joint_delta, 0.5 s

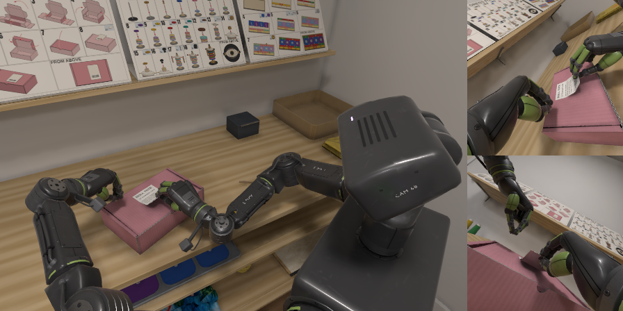R joints 69 21 -97 103 -32 -87 100, 587 -11 859, 88 0 -47, 47 -1 88, 0, tips 15 44 122, 23 53 125, 6 53 125, -10 43 56, -22 41 51. L joints 79 22 -57 46 110 -66 -57, 662 87 886, 13 -36 -93, -32 87 -38, 0, tips 16 -42 123, 24 -50 126, 6 -49 125, -10 -41 60, -22 -40 54. Torso joints 263. Base. Camera 27 387 1466, 49 -66 -57, -79 -61 2

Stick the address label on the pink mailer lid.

R498499499498498500501500t506528485i495479489m497475480r500499500l500500500 L499496500498499502500500t501498500i500501500m500500500r500500499l500499499 B500500500
